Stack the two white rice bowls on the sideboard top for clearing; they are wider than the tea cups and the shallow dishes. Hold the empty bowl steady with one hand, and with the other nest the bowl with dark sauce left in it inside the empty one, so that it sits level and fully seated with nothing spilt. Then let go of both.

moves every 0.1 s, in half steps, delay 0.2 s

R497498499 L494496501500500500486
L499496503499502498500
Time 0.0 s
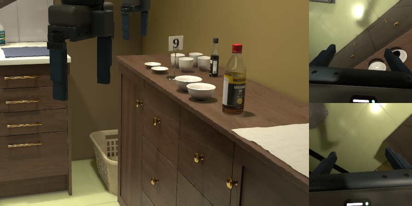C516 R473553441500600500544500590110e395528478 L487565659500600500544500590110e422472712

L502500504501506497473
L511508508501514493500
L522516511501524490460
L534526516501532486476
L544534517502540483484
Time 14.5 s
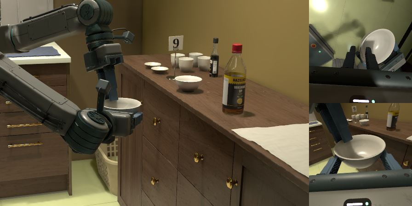C516 R483594545527511596596500473083e393537506 L475587551520594471553465422022e385561603

L502438570500486500500
L516460601500480500500
L531486624500474500500
R496496502 L541504637500470500500
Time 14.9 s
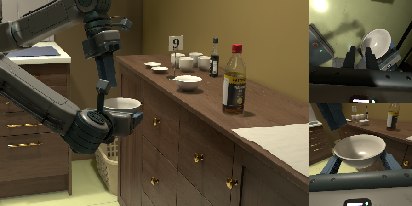C516 R483594544527510596596500473083e393537506 L475578558521594472556465425022e388562611

L544512642500468500503
L547512643500468500500
L544514642500468500500
L544514642500468500500
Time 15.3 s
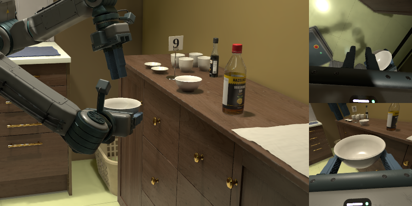C516 R483594545527511596596500473083e393537506 L481579579525594476567465434022e395560638

L544514642500468500500
L546514642500468500500
L547514643499468498500
L545514644500468500500
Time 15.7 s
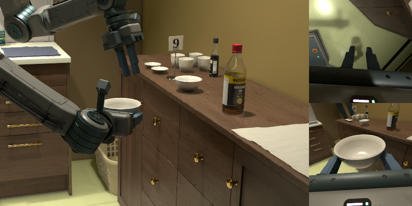C516 R483594545527511596596500473083e393537506 L489582601529594480577465447025e400550665

L544514642500468500500
L544514642500468500500
L544514642502468499500
L544514642502468499500
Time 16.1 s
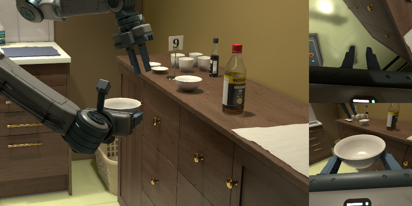C516 R483594545527511596596500473083e393537506 L496585623531594485585465461025e404536685

L544514642502468499500
L544514642500468500500
L545514644499468498500
L543512645501468497500
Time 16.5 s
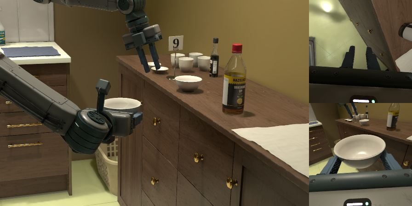C516 R483594545527511596596500473083e393537506 L504588645534594491591465476025e407523696

L543512645502468499503
L542514643502468499500
L543518636500470500500
L541524626500474500500
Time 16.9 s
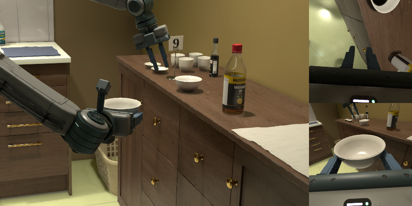C516 R483594545527511596596500473083e393537506 L511591668535594497593465492025e410514701

L537528601502480499500
L529530569502488499500
L517526536
hold
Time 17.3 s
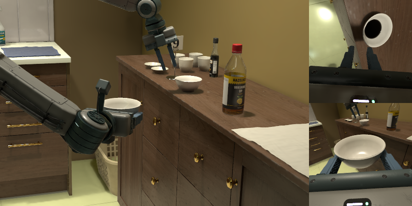C516 R483594545527511596596500473083e393537506 L518595687535594501594465505028e414515699

hold
hold
hold
L500504500
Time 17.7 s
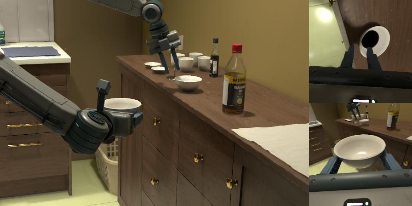C516 R483594545527511596596500473083e393537506 L520598690535594502593465506028e415518697

L504514500
L509528500
L513538499
L513536499
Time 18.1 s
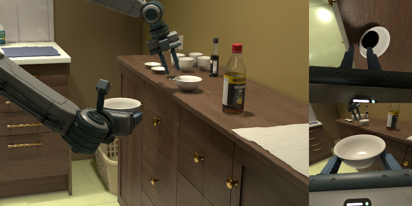C516 R482594545527511596596500473083e393537506 L521599690535594502593465506028e415520695

L510530497
L504516498
hold
hold
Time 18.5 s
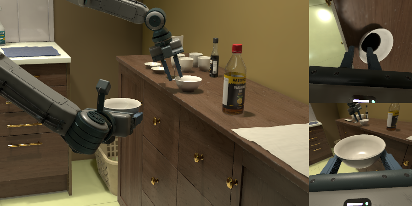C516 R483594545527511596596500473083e393537506 L523605690535594502594465506028e417524690

hold
L497496499
hold
L499496498500500500472
hold
L497496499
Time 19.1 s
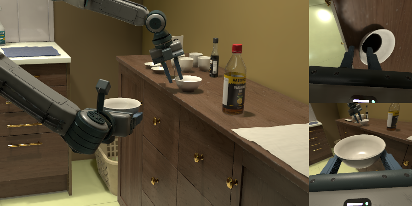C516 R483594545527511596596500473083e393537506 L523606690535594502593465506028e418525690

hold
hold
hold
hold
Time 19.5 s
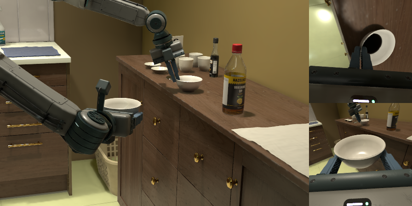C516 R483594545527511596596500473083e393537506 L523606690535594502593465506003e418525690

L495488496
L492480490
L491466480
L486452467501502497500
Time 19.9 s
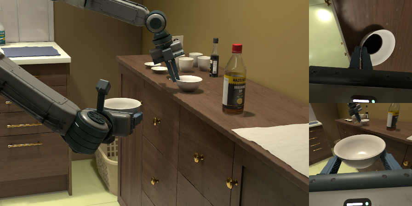C516 R483594545527511596596500473083e393537506 L523606690534594502594465506003e417525690

L478442444501508497500
L467436420499514498500
L458442395499522498500
L452448378499526498500
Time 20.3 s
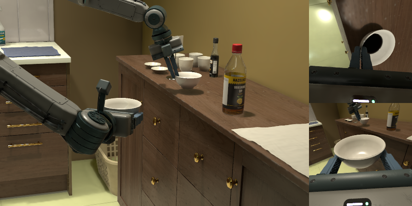C516 R483594545527511596596500473083e393537506 L521600684535594502594465504003e415521694

L448458367500530500500
L446460363500530500500
L446462361500532500500
L446462361499532498500
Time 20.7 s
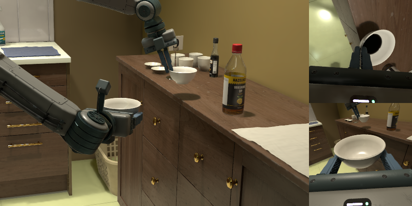C516 R483594545527511596596500473083e393537506 L514593666535594497593465491003e411521696

L448460360499532498500
L448460360497532499500
L451460360499532498500
L451462360499532498500
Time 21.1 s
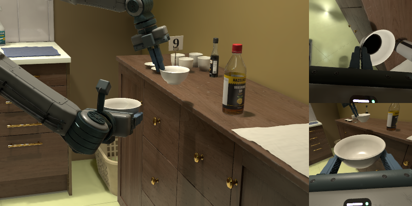C516 R483594545527511596596500473083e393537506 L506588645534594491591465476003e408528692

L451462360499532498500
L451462360499532498500
L451460360499532498500
L453460359499532498500
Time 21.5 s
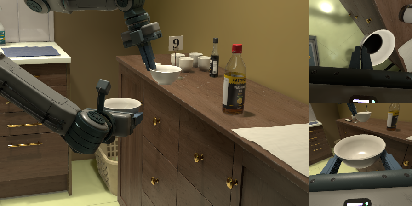C516 R483594545527511596596500473083e393537506 L499583623531594486585465461003e406539680

L453462359499532498500
L453464359497532499500
L452466358498532501500
L452470358498532501500
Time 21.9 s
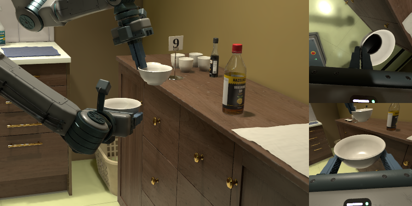C516 R483594545527511596596500473083e393537506 L492578602529594480577465447003e404552659

L453474357499530498500
L453480357499530498500
L454484358499530498500
L456488365499530498500
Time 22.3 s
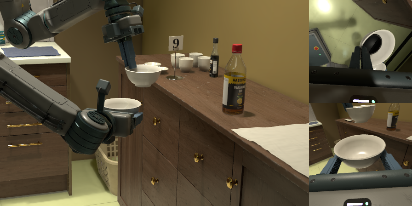C516 R483594545527511596596500473083e393537506 L485574580524594476567466434003e399560632

L460492381497526499500
L467494397497520499500
L475494425497514499500
L481494449
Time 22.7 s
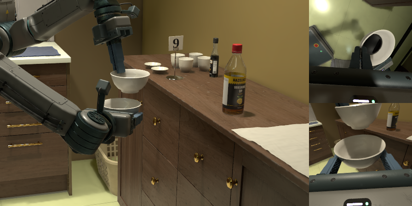C516 R483594545527510596596500473083e393537506 L479573560521594472556465425003e393561608

hold
L493494488499502498500
hold
hold
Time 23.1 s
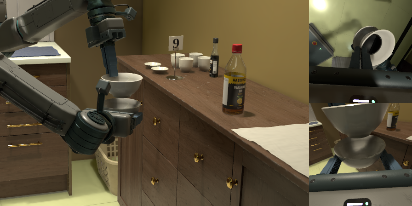C516 R483594545527510596596500473083e393537506 L476573551519594471553465423003e390560600

hold
L496502500
L496508500
L496522500
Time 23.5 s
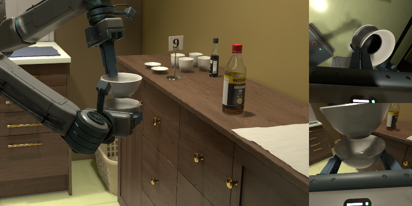C516 R483594545527511596596500473083e393537506 L476573551519594471552465422003e390560600

L496534502502500499500
L495544503
L495548503
L496542500
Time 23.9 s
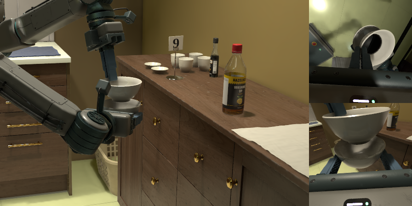C516 R483594545527511596596500473083e393537506 L476577551519594471552465422003e388561601

L497534499
L497524499
L496516502
hold
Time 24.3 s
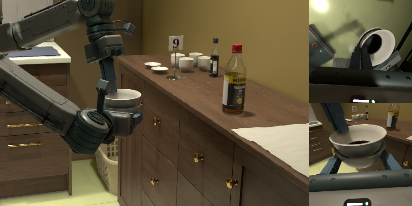C516 R483594545527511596596500473083e393537506 L476584551519594472552466422003e386561602

L496502502
hold
hold
L499496503500508500500
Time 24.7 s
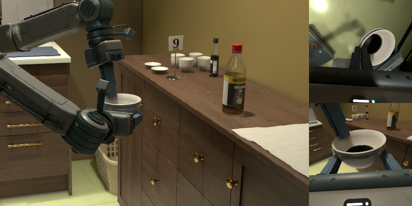C516 R483594545527511596596500473083e393537506 L476586551520594471552465422003e386561603

L502496504500518500500
L506496506502526499500
L507498508502526499500
L504500507502520499500
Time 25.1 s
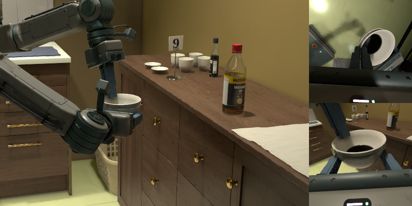C516 R482594545527511596596500473083e393537506 L476586551518594470548465420003e388561605

L500502504
hold
hold
hold
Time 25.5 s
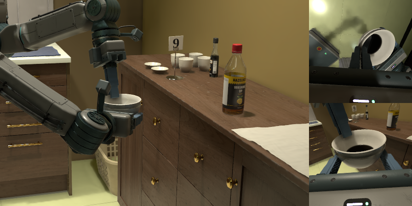C516 R483594545527511596596500473083e393537506 L477586552515594468540465415003e390561606

L499498503503506501500
L502496504503514501500
L505496504503520501500
L505498504502520499500
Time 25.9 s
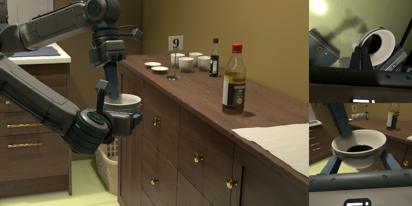C516 R482594545527511596596500473083e393537506 L477586552514594468538465414003e391561607

L502500504502514499500
L499502503
hold
hold
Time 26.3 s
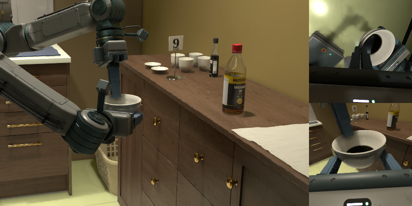C516 R483594545527511596596500473083e393537506 L478586553511594467530465411003e394561608

hold
L498502501503500501519
hold
hold
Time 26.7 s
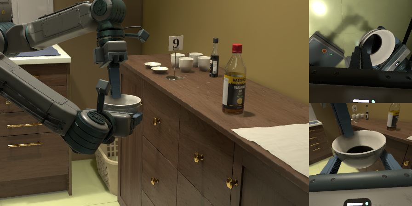C516 R482594545527511596596500473083e393537506 L478586553511594467529465411003e394561608

hold
hold
hold
L497500499
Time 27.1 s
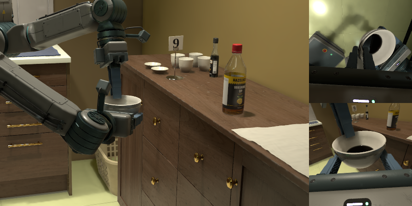C516 R483594545527511596596500473083e393537506 L479587553510594468529466410022e394561608

L499506498500500496500
L500510496
L500510496
L498506496499500498478
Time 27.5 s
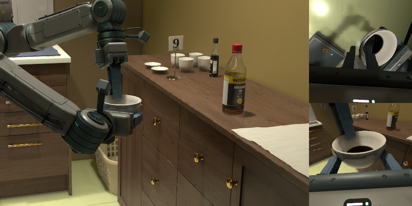C516 R483594545527511596596500473083e393537506 L479588553511594468529466410022e393561608

L498504496
hold
L497500499
hold
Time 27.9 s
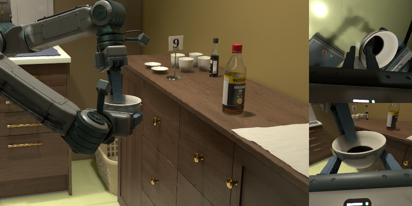C516 R483594545527511596596500473083e393537506 L479589552512594468528466411020e393561608

hold
hold
hold
R496492500500500500527
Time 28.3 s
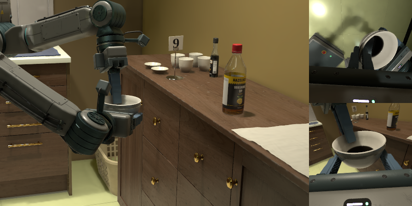C516 R483594545527511596596500473083e393537506 L479590552512594467528465411006e393561608

hold
hold
hold
hold
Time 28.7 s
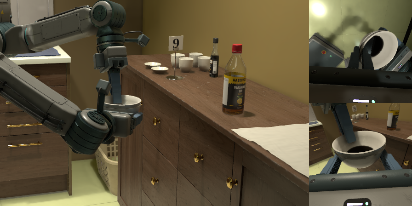C516 R482594545527511596596501473083e393538506 L479590552512594467528465411006e393561608

hold
R495498498 L499492498
L499490507
L502486517
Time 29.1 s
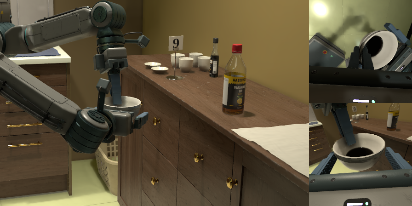C516 R483593545527511596596500473110e393538506 L479590552512594468528466410006e393561607

L509480536
L512474555497498499500
L520468582497494499500
L525464605499488498500
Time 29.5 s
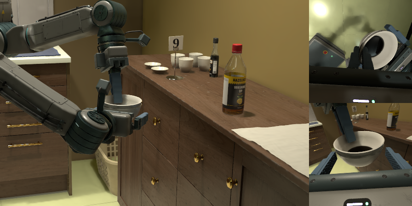C516 R483594544527511596596501473110e393537506 L480589555512594468528466410006e395561612

L536468624500484500500
L546476634500480500500
L558490639498480501500
R496496500 L564502638497478499500
